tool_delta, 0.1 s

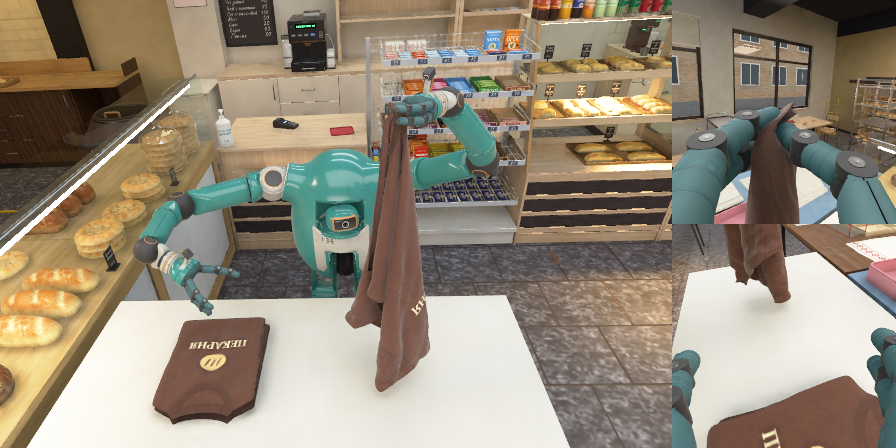R -355 790 929, 86 42 -27, -30 0 -95, 126, tips 0 -75 146, 12 74 147, -12 74 147. L 100 293 854, -61 -18 -77, -78 1 62, 0, tips 0 2 145, 12 -10 150, -12 -13 143. Base. Camera 1910, -3 54 84, 100 5 0

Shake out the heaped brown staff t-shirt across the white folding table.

R500500500 L543499507502508500500t500474483i500531484m500508497 B500500500
